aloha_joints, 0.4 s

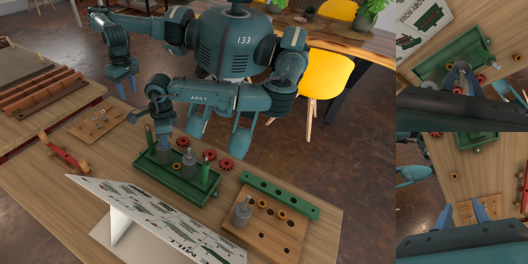R joints 101 79 -88 132 -80 98 -26, 319 -298 988, 0 1 -100, 99 -16 0, 46. L joints 94 0 -93 78 94 -87 23, 444 -80 940, 1 0 -100, -81 -58 -1, 27. Torso joints 360. Base. Camera 846 181 1475, -66 -24 -72, -38 92 5
[1.647, 0.001, -1.627, 1.361, 1.649, -1.526, 0.407, 0.24, 1.761, 1.372, -1.537, 2.309, -1.392, 1.702, -0.456, 0.42, 0.360, 0.000, 0.000, 0.000]

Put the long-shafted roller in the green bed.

[1.710, 0.000, -1.563, 1.344, 1.696, -1.604, 0.398, 0.27, 1.763, 1.371, -1.536, 2.308, -1.391, 1.703, -0.456, 0.42, 0.360, 0.000, 0.000, 0.000]
